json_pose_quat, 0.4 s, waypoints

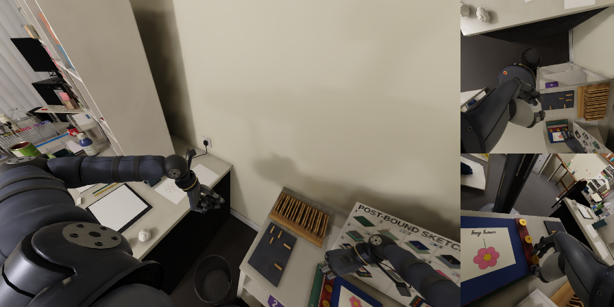R 460 -230 60, 1 0 -100, -61 79 0, 20, tips 11 30 124, 24 65 124, 5 66 125, -10 42 57, -22 42 51. L 389 235 305, 33 -81 -49, 19 -45 87, 17, tips 15 -31 125, 24 -62 126, 6 -63 125, -10 -40 66, -21 -39 60. Base. Camera 126 41 809, 67 37 -64, 48 -88 0
{"right": {"position": [0.460, -0.230, 0.060], "rotation": [0.003, -0.325, 0.946, 0.000], "gripper": 0.020, "thumb": [0.011, 0.030, 0.124], "index": [0.024, 0.065, 0.124], "middle": [0.005, 0.066, 0.125], "ring": [-0.010, 0.042, 0.057], "little": [-0.022, 0.042, 0.051]}, "left": {"position": [0.389, 0.235, 0.305], "rotation": [0.496, 0.846, 0.168, 0.098], "gripper": 0.017, "thumb": [0.015, -0.031, 0.125], "index": [0.024, -0.062, 0.126], "middle": [0.006, -0.063, 0.125], "ring": [-0.010, -0.040, 0.066], "little": [-0.021, -0.039, 0.060]}, "base": [0.000, 0.000, 0.000]}

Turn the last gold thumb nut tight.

{"right": {"position": [0.459, -0.230, 0.060], "rotation": [-0.001, -0.370, 0.929, -0.001], "gripper": 0.001, "thumb": [0.016, 0.036, 0.123], "index": [0.023, 0.060, 0.125], "middle": [0.006, 0.059, 0.124], "ring": [-0.010, 0.041, 0.067], "little": [-0.021, 0.040, 0.059]}, "left": {"position": [0.388, 0.235, 0.305], "gripper": 0.016, "thumb": [0.016, -0.032, 0.124]}}
